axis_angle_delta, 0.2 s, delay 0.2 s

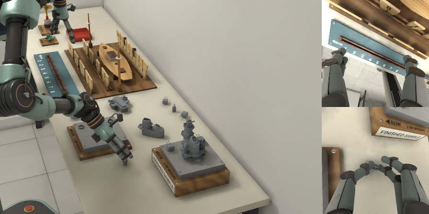R 239 -483 37, 31 -54 -78, -43 -81 39, 10, tips 0 -10 145, 12 21 147, -12 12 148. L 529 257 181, 0 0 -100, 0 -100 0, 126, tips 0 75 145, 12 -74 147, -12 -74 147. Base. Camera -644 -1495 1041, 62 59 -52, 69 -72 1

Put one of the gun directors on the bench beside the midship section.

right position: 0.0 0.0 0.0; gripper: 2.1; thumb: 0.0 -0.9 -0.1; index: 0.0 0.0 0.0; middle: 0.0 0.8 -0.1
left position: 0.0 0.0 0.0
base: 0.0 0.0 0.0
